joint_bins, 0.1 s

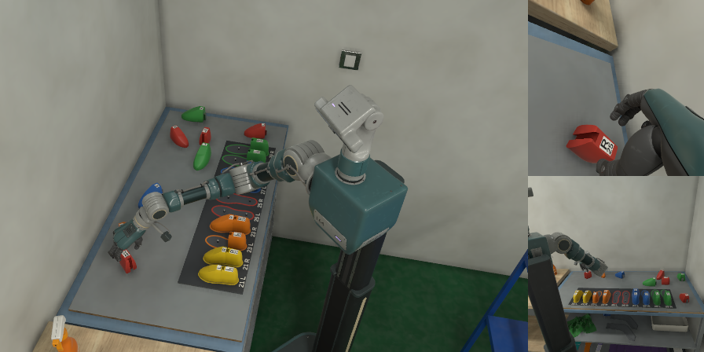R joints 3 43 4 84 36 -52 -14, 518 -487 107, 2 -27 -96, 100 7 0, 55, tips 15 11 124, 24 82 125, 6 82 126, -10 40 66, -22 39 59. Torso joints 902. Base. Camera 861 627 1519, -46 -57 -68, -81 58 7

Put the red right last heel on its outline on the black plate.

129 126 127 121 129 135 124 147 128 128 128 128 128 128 128 128 128 128 128 128 128 128 128 128 128 128 128
